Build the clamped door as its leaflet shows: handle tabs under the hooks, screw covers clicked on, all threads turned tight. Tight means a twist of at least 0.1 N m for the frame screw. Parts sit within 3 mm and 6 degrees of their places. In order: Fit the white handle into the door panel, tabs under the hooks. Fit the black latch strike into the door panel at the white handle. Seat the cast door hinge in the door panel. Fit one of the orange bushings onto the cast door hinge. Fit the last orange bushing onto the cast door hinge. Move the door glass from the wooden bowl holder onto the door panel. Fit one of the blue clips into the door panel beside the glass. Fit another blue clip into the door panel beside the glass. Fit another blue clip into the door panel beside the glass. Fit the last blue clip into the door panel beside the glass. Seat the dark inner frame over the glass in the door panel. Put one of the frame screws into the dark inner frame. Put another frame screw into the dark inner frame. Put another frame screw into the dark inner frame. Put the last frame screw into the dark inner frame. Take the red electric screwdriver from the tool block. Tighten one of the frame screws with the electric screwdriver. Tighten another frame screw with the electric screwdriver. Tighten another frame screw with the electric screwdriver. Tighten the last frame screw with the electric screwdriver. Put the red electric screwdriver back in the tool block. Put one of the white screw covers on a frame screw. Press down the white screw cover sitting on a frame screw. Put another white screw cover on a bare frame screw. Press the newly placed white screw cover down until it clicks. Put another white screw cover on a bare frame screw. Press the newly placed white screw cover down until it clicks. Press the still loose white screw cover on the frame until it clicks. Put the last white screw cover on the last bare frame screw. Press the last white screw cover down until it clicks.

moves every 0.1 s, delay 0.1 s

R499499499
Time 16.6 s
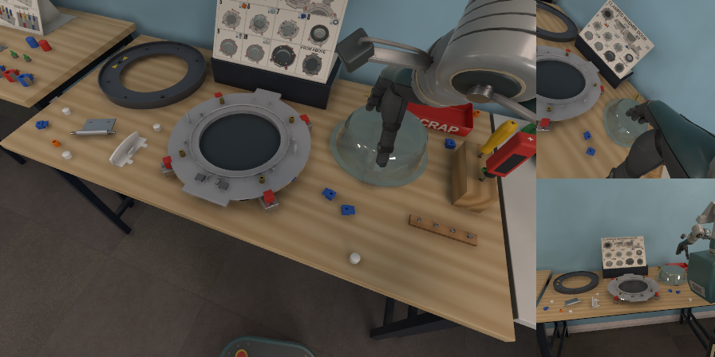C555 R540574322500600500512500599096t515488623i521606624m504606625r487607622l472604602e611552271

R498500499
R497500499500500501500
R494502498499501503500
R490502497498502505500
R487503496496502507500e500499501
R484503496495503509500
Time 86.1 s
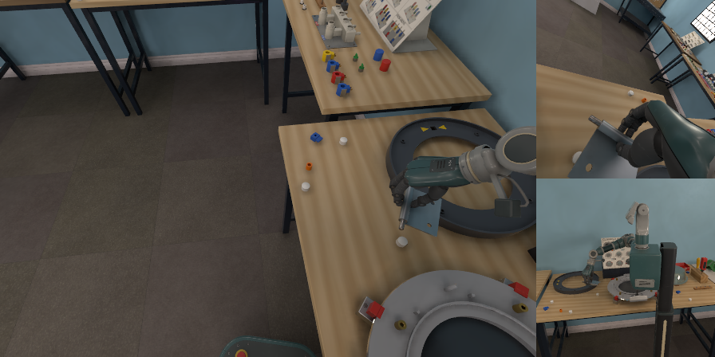C555 R575627320504600498412504547012t515536624i524564625m506564625r490542556l478542552e622556241

R526499467500530500500
R526500467500530501500
R526500467500530501500
R526500467500531500500
R526499467500531499500e488494451
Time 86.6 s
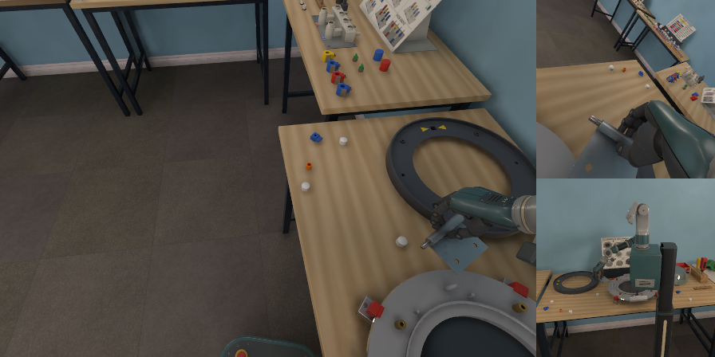C555 R590627304501600497449503586012t515536624i524564625m506564625r490542556l478542552e622552212

R526499467500530500500
R526499468500530500500
R526500467500531500500
R526500468501531499500e480499462
R526500468501531499500e479504464
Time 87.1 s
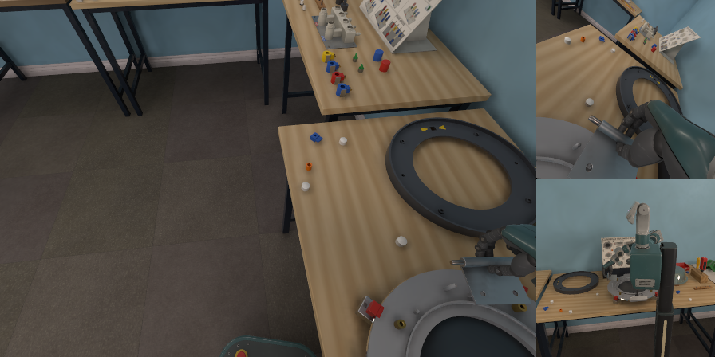C555 R604627287499600498501502600012t515536624i524564625m506564625r490542556l478542552e614549189

R525500467500530500500e478507466
R525500467500530500500
R525501468500530500500
R526502469500531499500
R526504468500531499500e481516481
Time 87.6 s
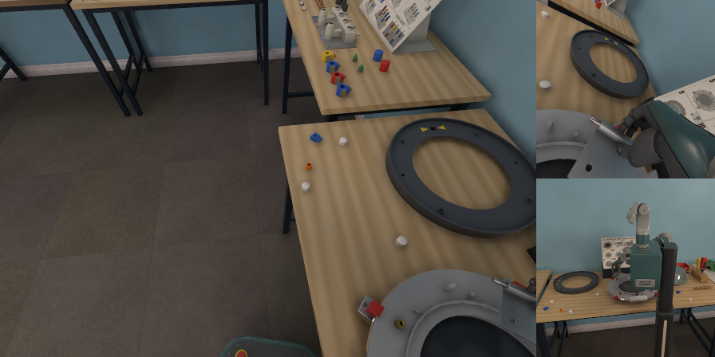C555 R619627270499600499553502585012t515536624i524564625m506564625r490542556l478542552e602552172

R526505468500530499500e482519484
R525506468500530499500
R525506469500530499500
R526506470500530499500
R527507473500527499500
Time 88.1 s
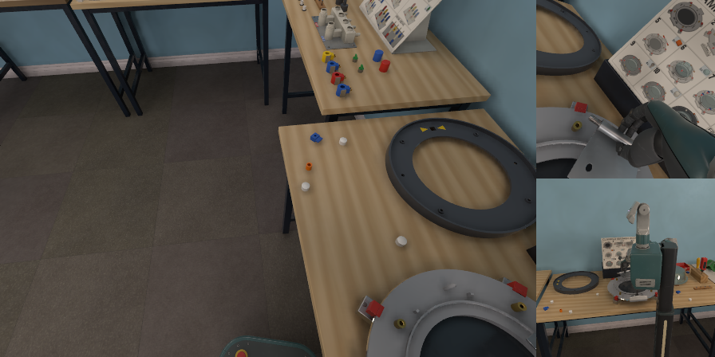C555 R633630254500600501590500544012t515536624i524564625m506564625r490542556l478542552e593560164

R527508478500522500500e500513503
R525509486499515500500
R522508493499509500500
R516506499499504499500
R510504501t501519493i498491498r499501499l500500499
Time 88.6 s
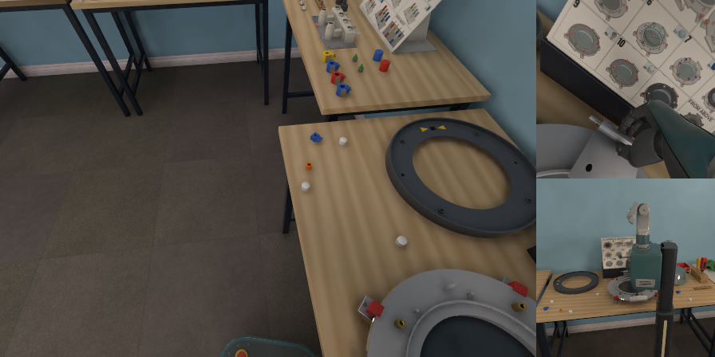C555 R647635245500600501599500515012t515536624i524564625m506564625r490542556l478542552e593565164

R504502502
R500500501500500500500
hold
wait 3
R499500501
R499500502
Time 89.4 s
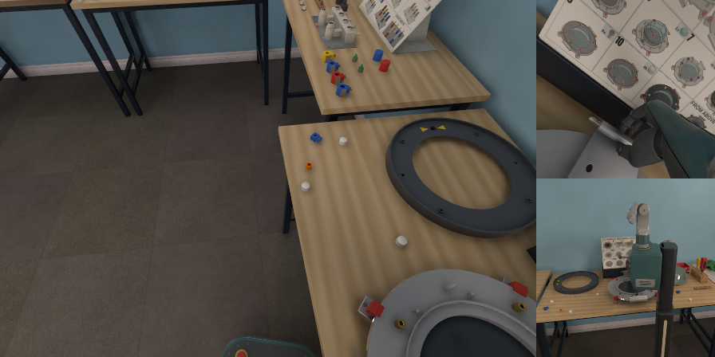C555 R649636246501600501599499514012t514536624i523564625m506564625r490543555l478542551e594565166

hold
hold
hold
R500499501501500498500
R502498500502500497500
R504498499502500495500
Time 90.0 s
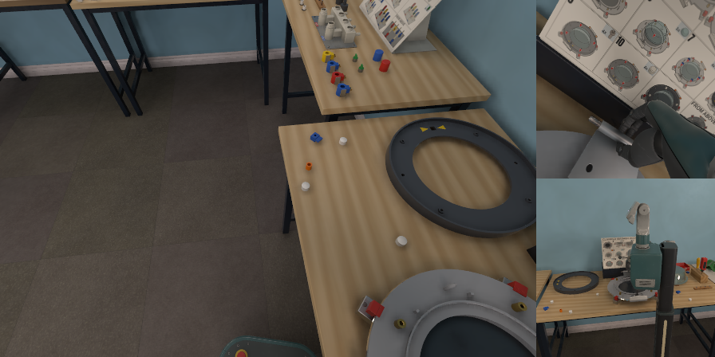C555 R649636246501600501599498514012t514536624i523564625m506564625r490543555l478542551e595566166

R505498498502500493500e497499497
R504498499502500493500e499496498
R502498500502500495500e500495499
R501499500
hold
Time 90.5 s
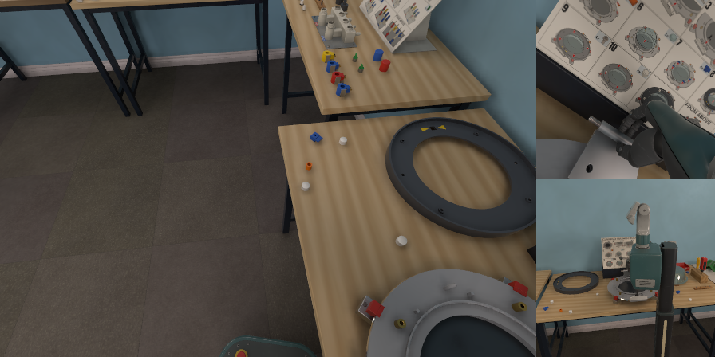C555 R652635246511599505598488514012t514536624i523564625m506564625r490543555l478542551e593565164

hold
hold
R499500501
R498502501
R498504501
R499504501
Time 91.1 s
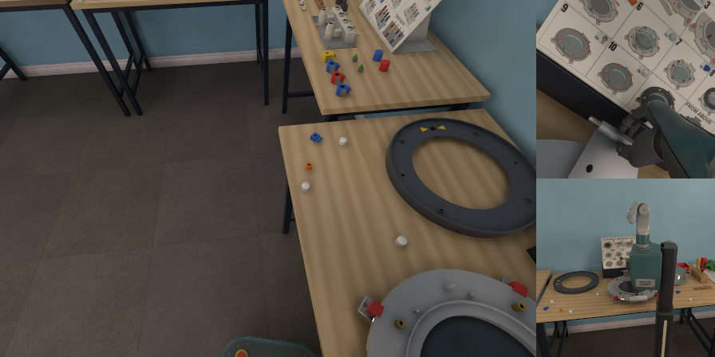C555 R652636246512599506598488514012t514536624i523564625m506564625r490543555l478542551e593565164

R499504501500500499500
R499504501e504497503
R499504501500500498500e506493504
R499504501500500498500e506493504
R500505501500500498500e504498503
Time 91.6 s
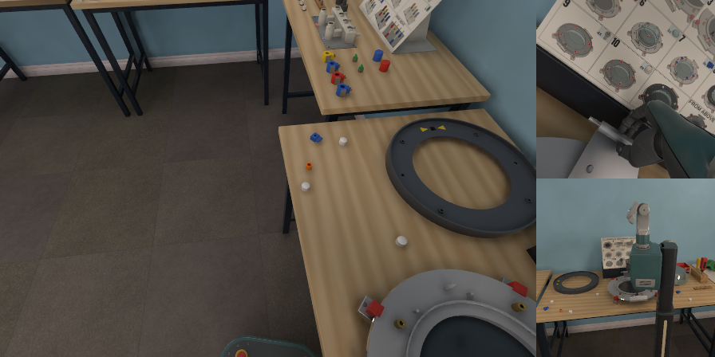C555 R652639246513599506598486514012t514536624i523564625m506564625r490543555l478542551e594564165

R500505500500500498500t501519493i499490497m500491497e502501502
R500504501
hold
hold
hold
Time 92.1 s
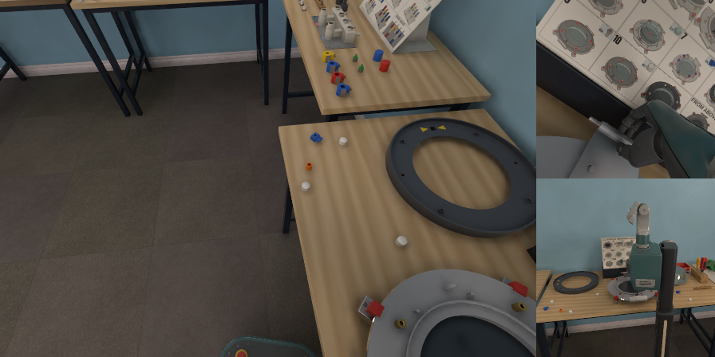C555 R652640246515599506598485514012t514536624i523564626m506564626r490543555l478542551e595564166

hold
Rt500509497i500495498m500495498
R500500500t501500500i500500501m500499500
Rt500499500i500501500m500501500
R500499501t500498500i500502500m500502500
R500499501t500497500i500503500m500504500
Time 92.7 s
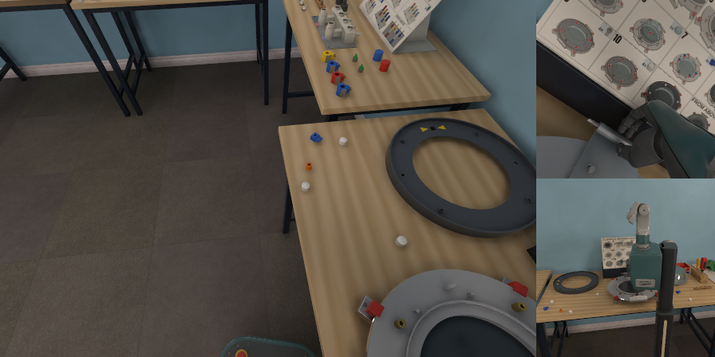C555 R652641246515599506598484514014t514535624i523564626m506564626r490543555l478542551e595564166

R500499501t500495500i500505500m500505500r500500501l500500501
Rt500495500i500502500m500506500
Ri500499500m500506500
R501500501m500507501
Rm500507501
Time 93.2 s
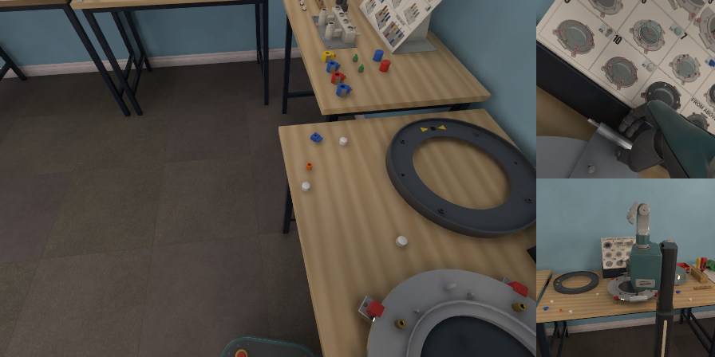C555 R653640246515599506598484514022t514530624i523568626m506566625r490543556l477542552e595564166

R501499501m500508501
R501496501
R500492500m500508502
R494488499m500508502
R487485499
R478485498t500498500m500499500r500499502l500500501e495484493
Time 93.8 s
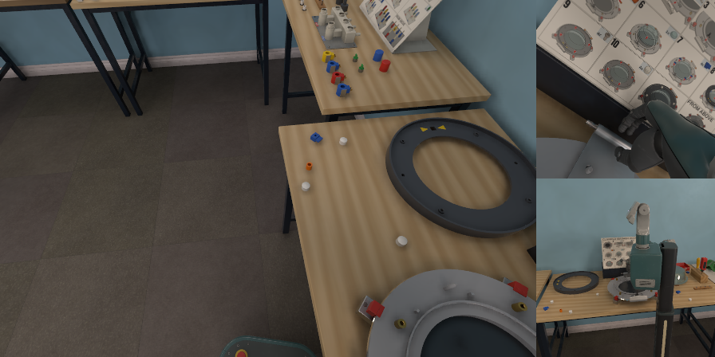C555 R652638245516599506598484514025t514530624i523566626m506573626r490543556l477542552e594563165

R473487497t501498500m500494499r500498504l501497503e499475497
R474492497m500492499r500499503l501499503e502473500
R479497498r501497504l502497504e503480501
R488500500r500499505e503488502
Rl501499503
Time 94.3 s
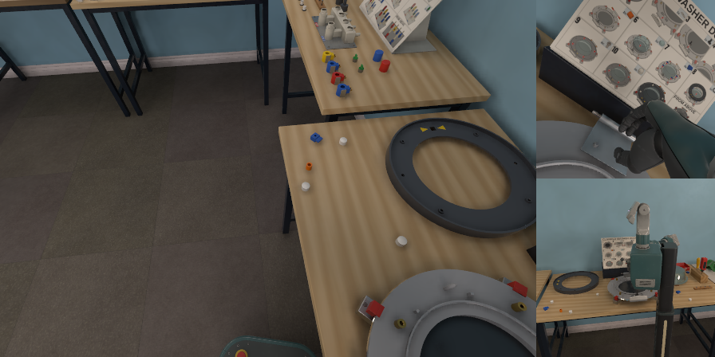C555 R640633244515599506598484514024t515528624i523566626m506568626r490541560l478540555e593553163

Rr500501504l500500502
Rr500500502
Rl500500501
R499499500500500499500t500496501i500506501m500496498
Rt500484502i498519502m499484486
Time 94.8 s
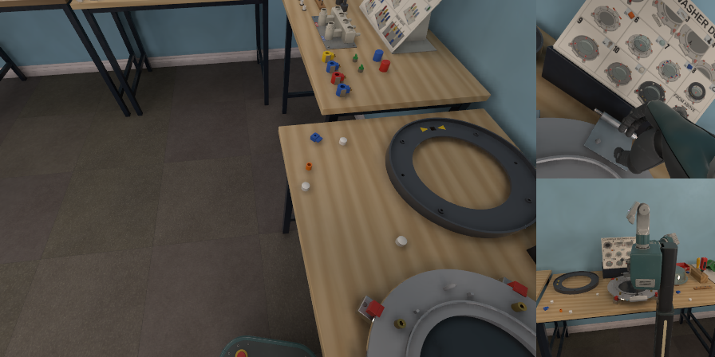C555 R639633244515599506598484514024t515528624i523567626m506567625r490540566l479538558e594551163

Rt500472501i495528500m499479469
R499500501t501467499i495529498m500481459l500500501
Rt500474497i494522496m501491467l500501501
Rm501499481
Rm501500491
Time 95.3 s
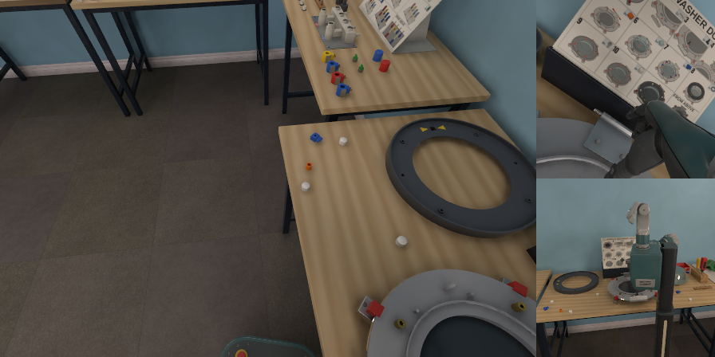C555 R639633244516599506598484514067t515491624i517603625m506543581r490540566l478539559e593552163

Rm500501495
R498500502t500503501i499497501
R496500507499498500500t500509501i499492501m500500499
R492499515497495500500t500514501i499489501
R485499528495491499500t500513500i500488500
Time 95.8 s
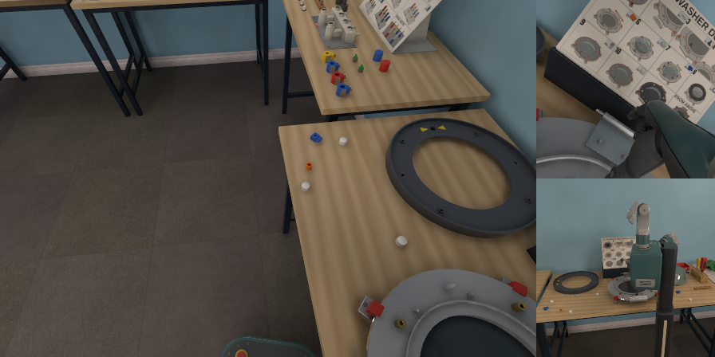C555 R638633245516599506597484516062t515494624i515599625m506544574r490540566l478539560e594552164

R478500540493488499500t500511500i500488500
R473500551492485498500t500512500i500487500
R469499558491483498500t500514500i500487500
R466499560490481498500t500513500i500487500
R465499560490481498500t500510500i500488500
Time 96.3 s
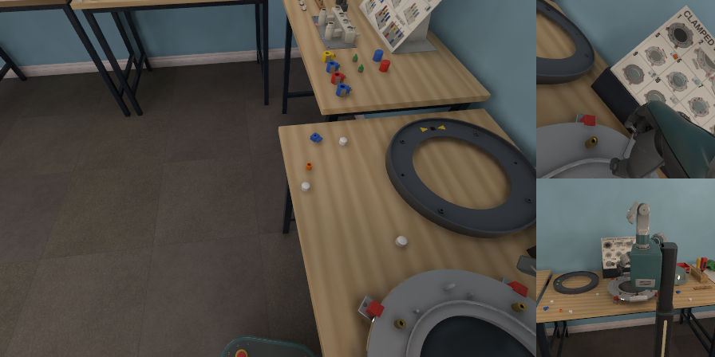C555 R625633268518598496589485542032t515514624i515580625m506543574r490540566l478539560e610553182

R463500558490481497500t500508500i500495500
R461500556491481496500t500501500i500496500
R459499554492481494500t500502500
R458499553492481494500t501502499i501495499r500501500
R457500552492481494500t500502500i500499500e497501578
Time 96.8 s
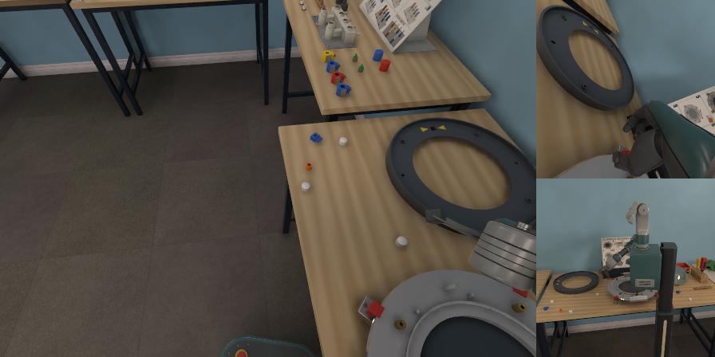C555 R605633297529595488568488572020t515522624i515571625m506543574r490540566l478539560e623555221

R456499551492480493500t501504499i501496499e491497575
R453499549493480493500t501509498i501491498m500500497r500500498l501500498
R451499546494481493500t500501500i500499500m500501500r500499500l501500500
R448499543495481492500t500504500i500497500m500500499r500500499l500500499
R447500541496481491500t499495502i499506502m500500502r500500501l500500501e467500561
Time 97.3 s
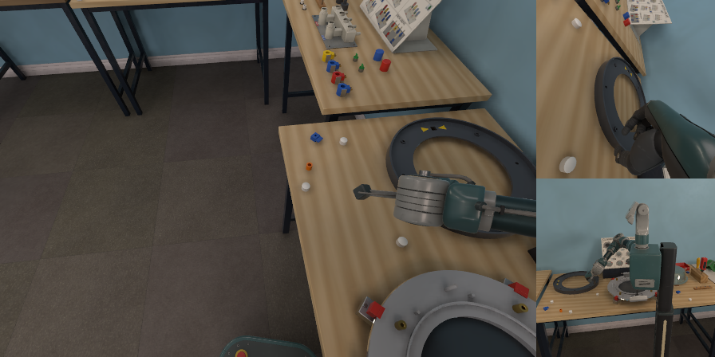C555 R582633322545589489538493592011t516528623i516565624m506544573r490540565l479539559e617555260

R446500539496480491500
R445499539496480491500r500500501
R444500537497481491500t500498500e459501545
R444501535497481491500e454501542
R444503533498481490500e453502537
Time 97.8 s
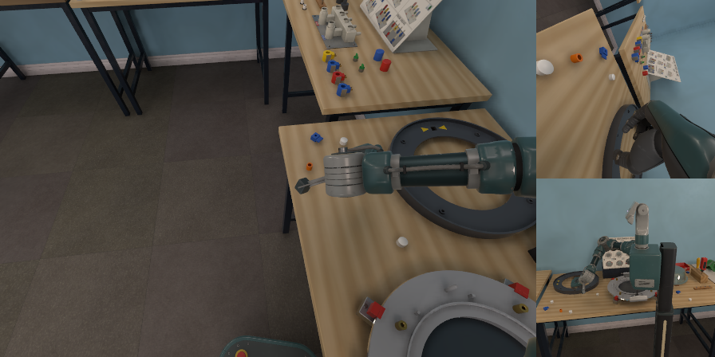C555 R554633342561579501503496600017t515524625i515570626m506543574r490540566l479539559e597556289

R443507530499482491500e452506532
R445515528500483491500e452512527
R448522526501483492500e452516522
R455526522501485493500
R462526517501487494500e466524509
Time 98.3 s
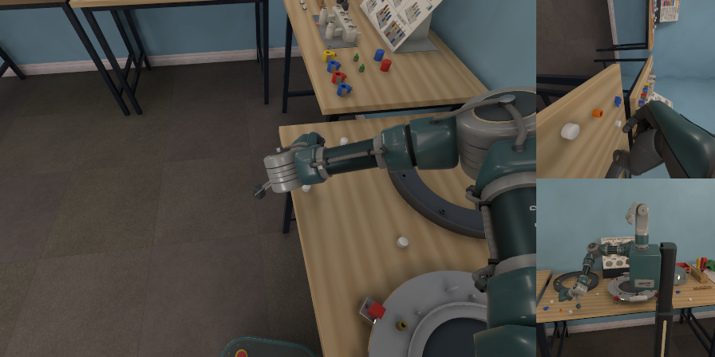C555 R527640358570568521471500596017t515524625i515570626m506543574r490540566l479539559e571560305

R473521511501491496500e480528502
R484514507501494498500e491525498
R494506503e499515497
R498502500
hold
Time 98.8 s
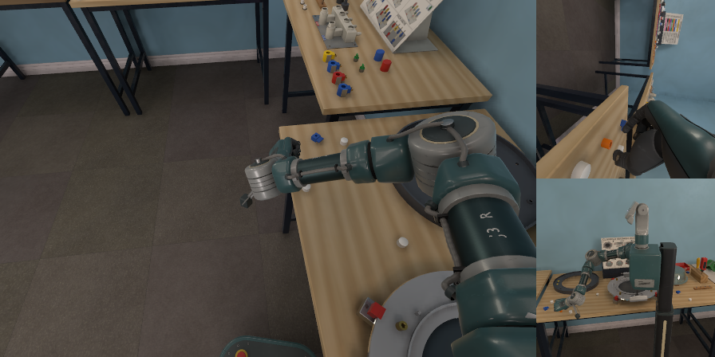C555 R516648363570564530460501592017t515524625i515570626m506543574r490540566l479539559e561571306

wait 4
R500499498
hold
hold
hold
R502504501
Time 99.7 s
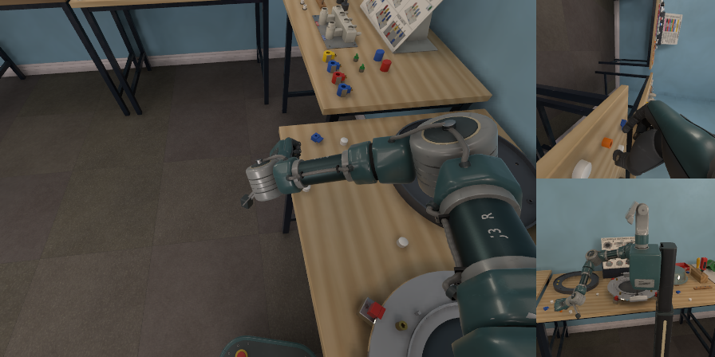C555 R517648363570565530460500592017t515524625i515570626m506543574r490540566l479539559e562571306

R506508503e504512496
R511513505500500499500e508518493
R513515506
R512514506
R510511505501500500500t500504500i500496500
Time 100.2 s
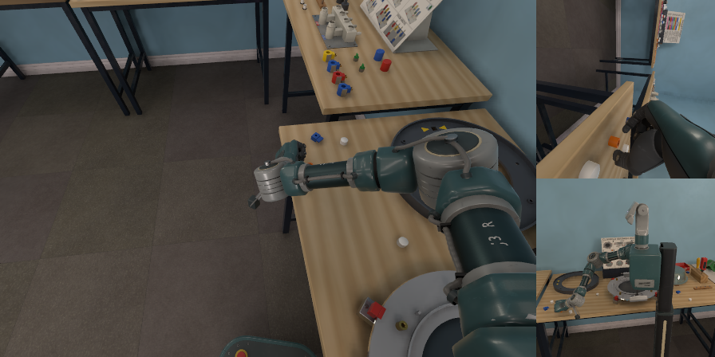C555 R521653365571564530461501592017t515524625i515570626m506543574r490540566l479539559e564576304

R508508503t500506500i500494500
R505505501t500506500i500494500
R502502500t500505500i500493500
Rt500505500i500493500
Rt500505500i500493500
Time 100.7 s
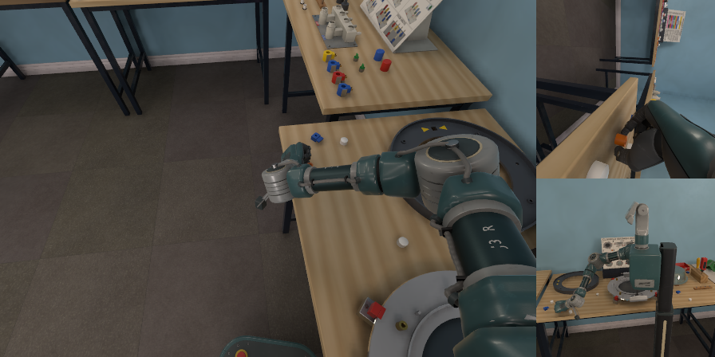C555 R525657367571564530461500592007t515530625i515562626m506543574r490540566l479539559e566578303

Rt500502499i500497499
Rt501506498i501493498m500500499r500500499l500500499
Rt501510497i502489496m500500497r500500497l500500497
Rt501511497l501500497
Rt501512497i502489497m500500497r500500497
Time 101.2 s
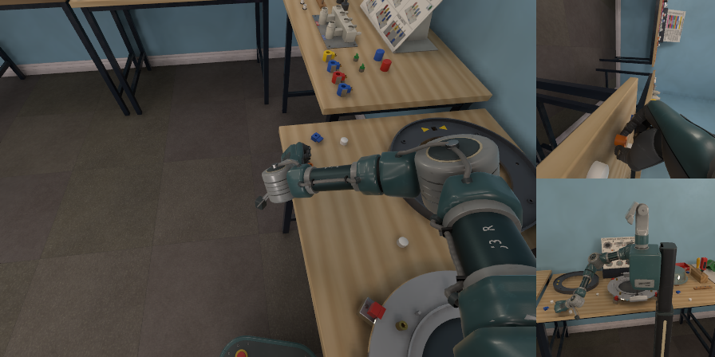C555 R525657367571564530461500592005t515531625i516559626m506544572r490540564l479539558e566578303

Rm500500497r500500497l501501498
Rm500500497l500500498
Rt502512497m500500497r500500497l500500498
Ri501490496m500500497r500500497l500500498
hold
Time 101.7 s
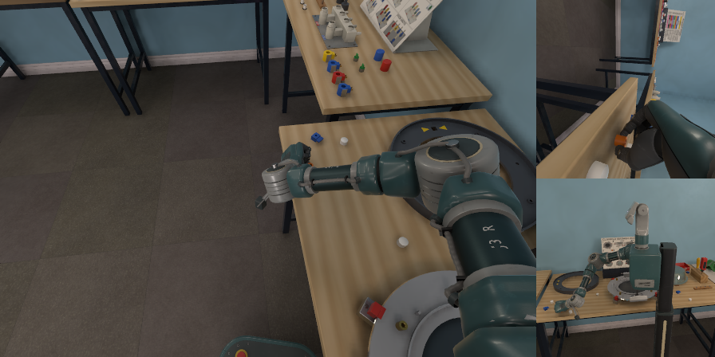C555 R525657367571564530461500592004t514532625i516559626m506544568r490540560l479540554e566578303

R499496500t502511497m500500497r500501498l500501498
R499491500500500501500
R499485501500502504500
R498481503499504507500m500501498r500501499l500501499
R498477507498508513500
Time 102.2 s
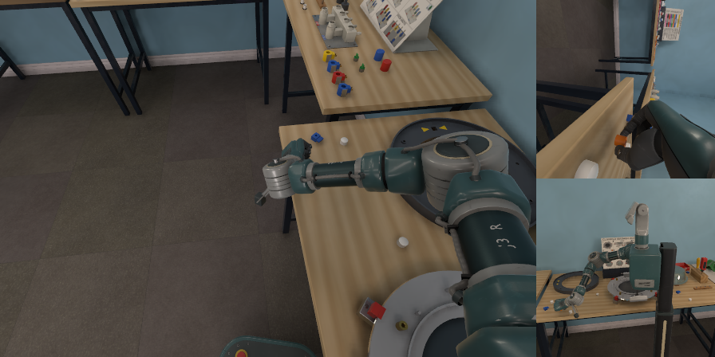C555 R525653367569567529462499593004t515532625i516559625m506544565r490541558l479541552e567576303

R496476510498511519500e511488499
R497477512499513524500m500500499r499501499e513491497
R496478513500514526500e514494495
R497479513501515526500
R496480513503515526500
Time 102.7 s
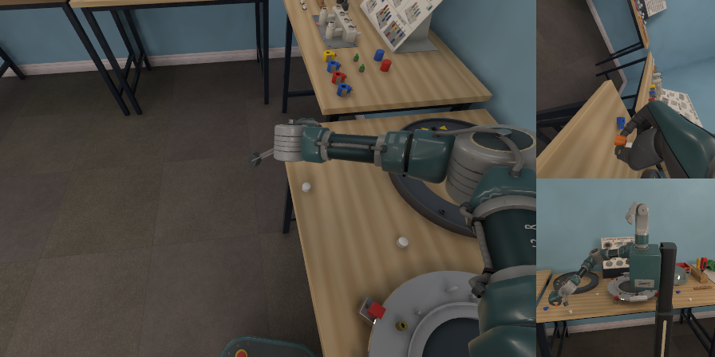C555 R522642373543589514485491598005t515532625i516559625m507545563r490542556l478542552e573572302

R497481512505515526500
R497481511506514526500
R497484509507513523500
R497486508507511519500e508505494
R497490505505508514500
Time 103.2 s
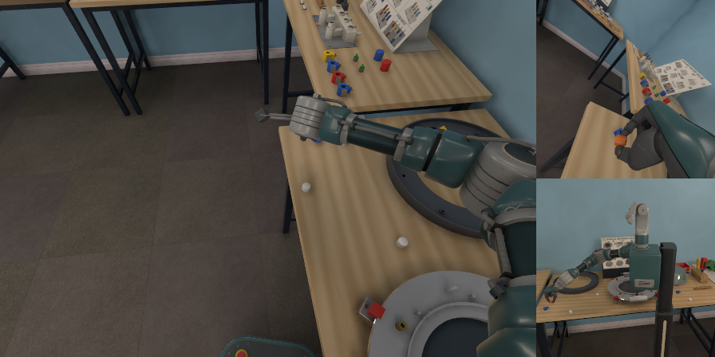C555 R519633379504599516516483597005t515532625i516559625m507545563r490542556l478542552e580574297

R499492504504505509500
R499497501502503504500
hold
hold
Rt503512496r500501499l500500499
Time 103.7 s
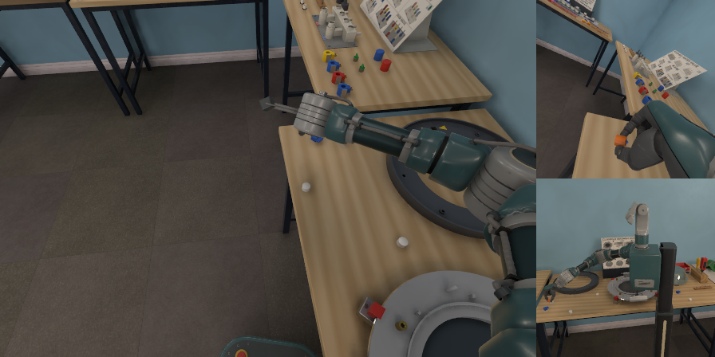C555 R519630381494598520525482595005t515532625i516559625m507545563r490542556l478542552e582575296

hold
hold
R498499499
hold
R498499499
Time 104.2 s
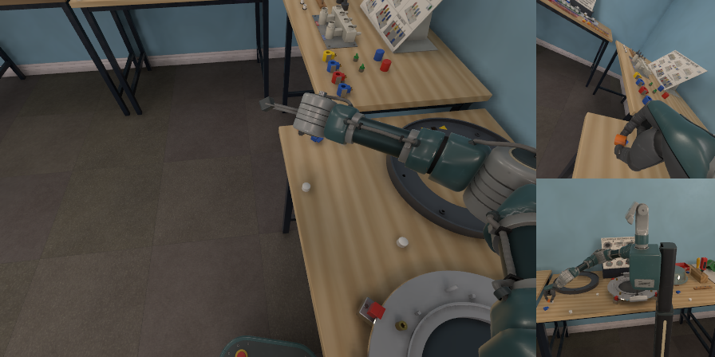C555 R519630381494598520525482595005t516532624i516559625m507545563r490543556l478542551e582575296

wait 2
B498499498
B494495491
B486489482
B478482471
B470477462
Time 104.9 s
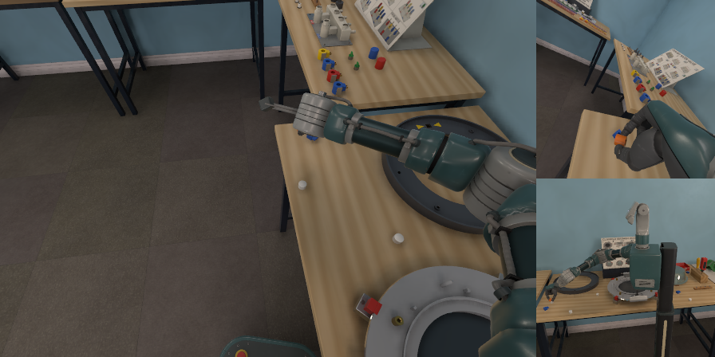C555 R519630380494598520525482595005t516532624i516559625m507545563r490543556l478542551e583575295

B464472453
B458468447
R499500499 B452465440
Rt501511497 B448463435
B445461430
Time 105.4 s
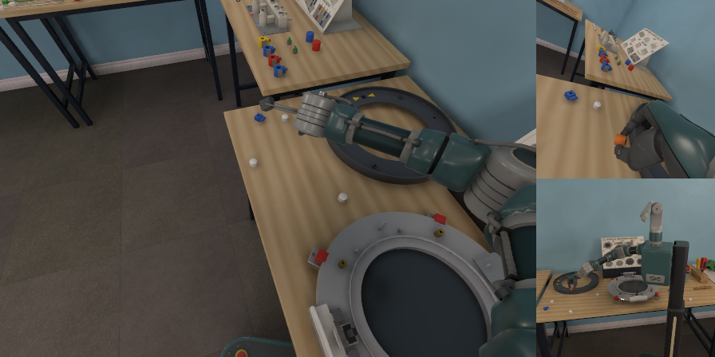C555 R519630380494598520525482595005t516532624i516559625m507545563r490543556l478542551e582575295

B443459428
B441458426
B441458427
B443459428
B445461431
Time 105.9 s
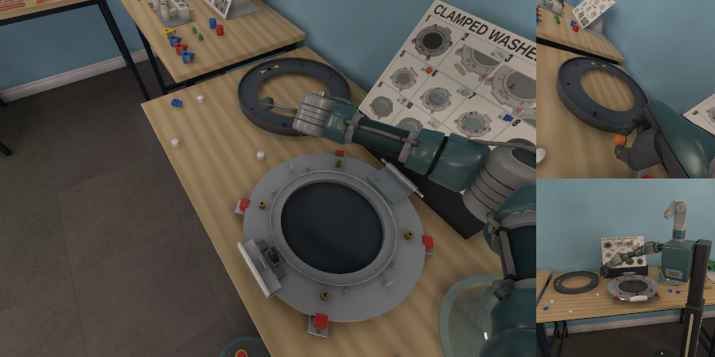C555 R518630381494598520525482595005t516532624i516559625m507545563r490543556l478542551e581575296

B449463435
B453466440
B459469447
B464473454
B471478463
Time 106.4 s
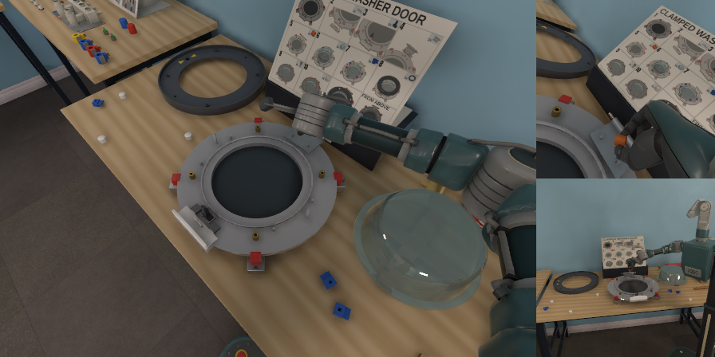C555 R518630381494598520525482595005t516532624i516559625m507545563r490543556l478542551e581576297

B478483472
B486489482
B494495491
hold
hold
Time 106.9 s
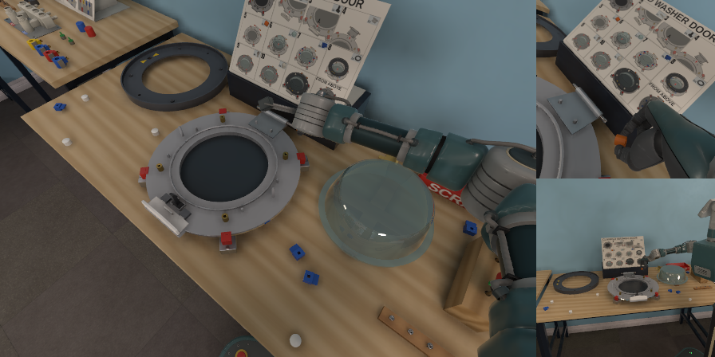C555 R518630382494598521525482595005t516532624i516559625m507545563r490543556l478542551e581576297

hold
hold
hold
hold
hold
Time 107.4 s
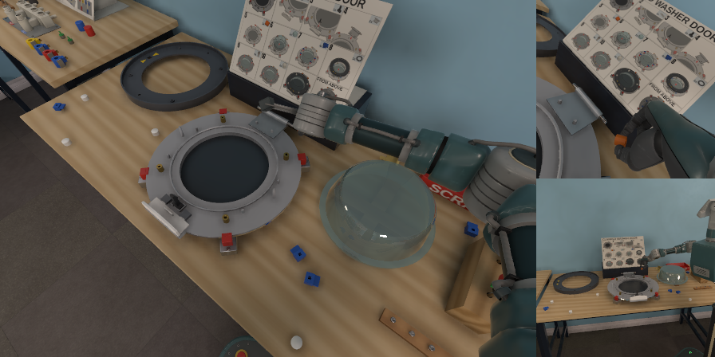C555 R519630381494598520525482595005t516532624i516559625m507545563r490543556l478542551e582575296

hold
R498500500501502502500
R497501500503504505500
R496504501507507510500
R494505503510509515500
